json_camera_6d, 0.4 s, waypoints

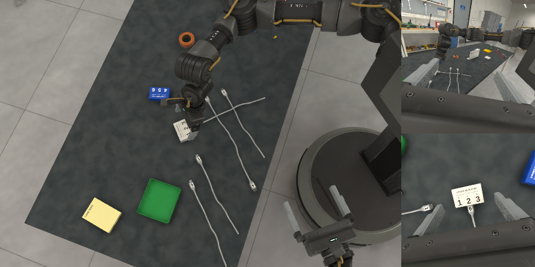R -52 -35 1389, -20 45 87, -38 -85 36, 100. L 262 156 999, -32 -85 42, 95 -30 10, 110. Camera 1343, -8 -35 -93
{"right": {"position": [-0.052, -0.035, 1.389], "rotation": [-0.900, 0.260, -0.349, -0.384, -0.852, 0.356], "gripper": 0.100}, "left": {"position": [0.262, 0.156, 0.999], "rotation": [-0.045, -0.432, -0.901, 0.947, -0.305, 0.099], "gripper": 0.110}}

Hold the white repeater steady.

{"right": {"position": [-0.055, -0.030, 1.394], "rotation": [-0.901, 0.260, -0.349, -0.384, -0.852, 0.356], "gripper": 0.097}, "left": {"position": [0.262, 0.156, 0.999], "rotation": [-0.044, -0.432, -0.901, 0.947, -0.304, 0.100], "gripper": 0.110}}
